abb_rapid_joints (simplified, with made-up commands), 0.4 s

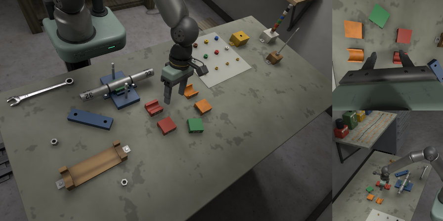R joints -24 26 -6 101 -11 41 14, 578 150 77, 26 -9 -96, 19 -97 14, 66. Torso joints 499. Camera 861 -184 631, -37 41 -83, 54 82 17
MoveAbsJ [-24.5,26.2,-6.4,101.1,-10.7,41.0,14.3], v10, fine, tool0;
g_MoveTo 65.6;
Set_torso [499.0];

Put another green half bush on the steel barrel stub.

MoveAbsJ [-30.0,37.5,-13.2,84.2,-5.0,47.0,41.8], v200, fine, tool0;
